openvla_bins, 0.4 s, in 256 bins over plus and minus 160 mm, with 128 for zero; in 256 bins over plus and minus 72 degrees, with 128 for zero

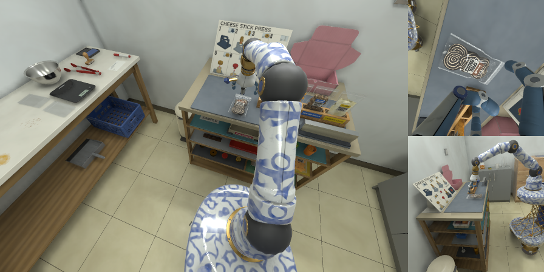R 201 -214 813, 8 44 90, 37 -85 38, 90, tips 0 27 101, 57 33 147, -57 33 147. Base. Camera 1436, 0 -58 -82

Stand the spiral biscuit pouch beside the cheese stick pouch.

127 138 141 128 128 128 160 128 128 127 128 128 128 128 128 128 128 128 128
